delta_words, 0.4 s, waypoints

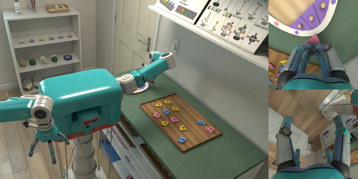R -278 772 650, 0 100 0, 87 0 49, 126, tips 0 -73 123, 72 0 123, 0 72 123, -72 0 123. L 227 1003 1609, 0 100 0, -28 0 96, 6, tips 0 11 123, 8 0 122, 0 -8 122, -11 0 123. Base. Camera 1094, 5 57 82, 100 -9 0

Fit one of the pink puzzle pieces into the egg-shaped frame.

R right 0i500500500m500500500r500500500 L left 92 down 9 away 63 cw 6 close 6t500487492i486500491m499514491r518501489 B500500500
